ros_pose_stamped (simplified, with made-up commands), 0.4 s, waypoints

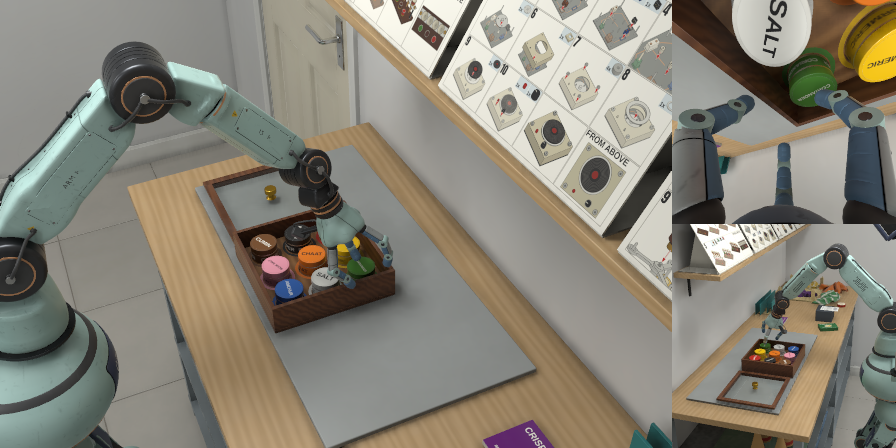R 607 -74 963, 35 -21 -91, 86 45 23, 79, tips 0 -46 147, 45 21 148, -40 23 147. Base. Camera 123 -1206 2052, 28 73 -62, 92 -39 -5
pose: {position: {x: 0.6070, y: -0.0740, z: 0.9632}, orientation: {x: 0.525, y: 0.826, z: 0.008, w: 0.208}}
gripper: {position: 0.0786}
thumb: {thumb_x: 0.0000, thumb_y: -0.0458, thumb_z: 0.1468}
index: {index_x: 0.0449, index_y: 0.0210, index_z: 0.1485}
middle: {middle_x: -0.0403, middle_y: 0.0233, middle_z: 0.1465}
base: {forward: 0.0000, left: 0.0000, turn_left: 0.000}

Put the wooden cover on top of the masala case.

pose: {position: {x: 0.6063, y: -0.0655, z: 0.9687}, orientation: {x: 0.522, y: 0.829, z: 0.006, w: 0.202}}
gripper: {position: 0.0611}
thumb: {thumb_x: 0.0000, thumb_y: -0.0338, thumb_z: 0.1468}
index: {index_x: 0.0322, index_y: 0.0180, index_z: 0.1463}
middle: {middle_x: -0.0303, middle_y: 0.0173, middle_z: 0.1465}
base: {forward: -0.0002, left: 0.0000, turn_left: 0.000}
